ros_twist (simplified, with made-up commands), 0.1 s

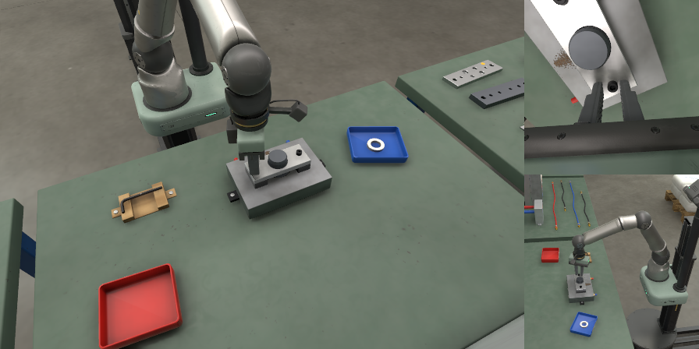R 574 111 944, 0 0 -100, 93 -37 0, 21. Camera 990 -27 1443, -59 22 -77, 39 92 -4

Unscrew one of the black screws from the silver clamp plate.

twist: {linear: {x: 0.010, y: 0.002, z: 0.000}, angular: {x: 0.00, y: 0.00, z: 0.00}}
gripper: {position: 0.000}
